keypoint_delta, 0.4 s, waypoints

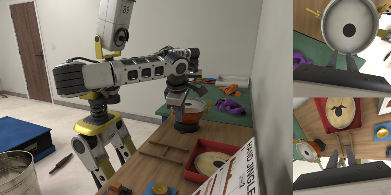R 119 269 627, 17 93 33, -42 37 -83, 26. L 254 294 1057, 0 100 0, -97 0 25, 26. Base. Camera 504, -1 30 95, 100 2 0

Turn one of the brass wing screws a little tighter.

R500500500 L547500429499500454503499543 B500500500
